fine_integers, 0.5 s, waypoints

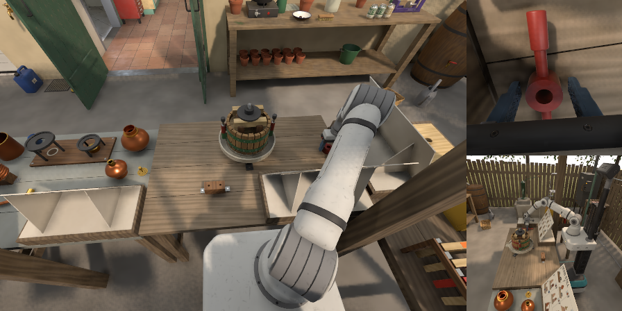R 597 -390 20, 0 0 -100, 6 100 0, 60. Base. Head -5 53. Camera -2 144 819, 60 -5 -80, -8 -100 0
59704,-39044,1964,-978,-31394,-59,5964,0,0,0,-814,9291

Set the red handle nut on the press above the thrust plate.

59679,-39058,1969,-979,-31402,-54,2093,20,2,0,-838,9284
